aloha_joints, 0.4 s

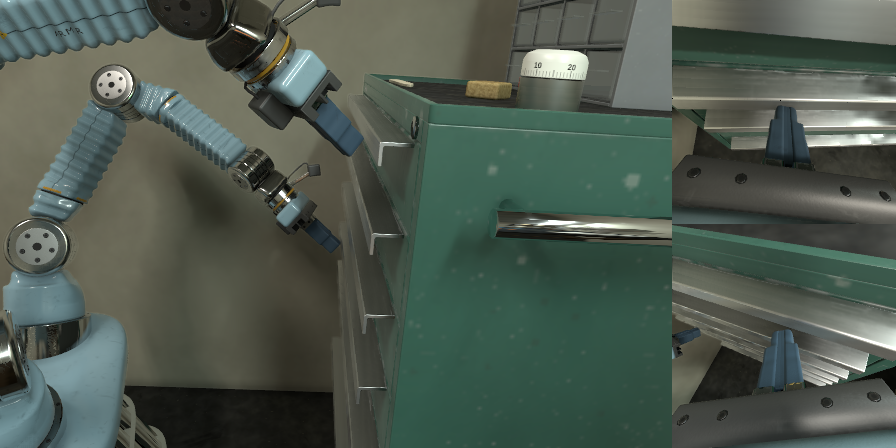R joints 74 -21 51 83 30 62 137, 504 -305 340, 75 18 -64, 23 -97 0, 0. L joints 3 22 24 110 109 -14 45, 618 61 62, 69 -35 -63, -44 -90 0, 0. Torso joints 170. Camera 311 -836 432, 31 89 -32, 95 -31 6
[0.057, 0.380, 0.417, 1.915, 1.911, -0.247, 0.793, 0.00, 1.298, -0.360, 0.894, 1.450, 0.527, 1.087, 2.393, 0.00, 0.170]

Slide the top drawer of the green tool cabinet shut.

[0.055, 0.388, 0.414, 1.906, 1.904, -0.245, 0.795, 0.00, 1.328, -0.334, 0.945, 1.429, 0.504, 1.073, 2.409, 0.00, 0.170]
